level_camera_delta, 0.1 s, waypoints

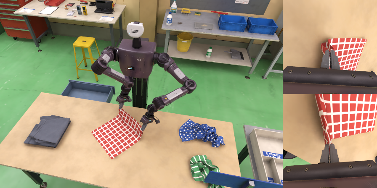R -169 1305 1094, -26 94 -23, -71 -35 -61, 2. L 28 1305 872, -34 90 -29, -68 -45 -58, 3. Base. Camera 2217, 1 72 70, 100 -1 0

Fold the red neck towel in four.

R525533523502500499498 L525533523502500498502 B500500500
